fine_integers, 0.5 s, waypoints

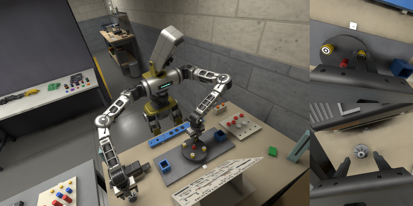R 483 -481 819, 0 0 -100, 1 100 0, 69. L 394 36 843, 0 0 -100, 1 100 0, 23. Base. Camera 886 -368 1685, -75 26 -61, 43 89 -16
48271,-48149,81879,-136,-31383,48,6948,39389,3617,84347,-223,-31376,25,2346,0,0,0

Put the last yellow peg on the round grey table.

48314,-48220,78460,-276,-31423,-63,6948,39391,3616,84147,-213,-31368,20,3746,0,0,0
